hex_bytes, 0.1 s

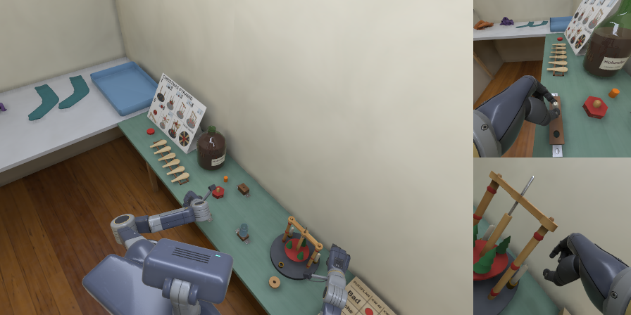R 462 1170 577, 20 82 54, 29 -58 76, 16, tips 15 25 124, 15 68 125, 7 43 74, -10 40 66, -22 39 59. L -95 1221 857, 30 84 46, 82 2 -57, 2, tips 15 -33 124, 16 -57 126, 6 -44 66, -10 -40 59, -21 -40 53. Base. Camera 1304, 5 73 68, 100 -6 0

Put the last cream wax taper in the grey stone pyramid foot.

800800800800800800D738008008008008008008008008008008008008008008008277FA7C9800800800FF5800800800800800800800800800800800800800800800800800800
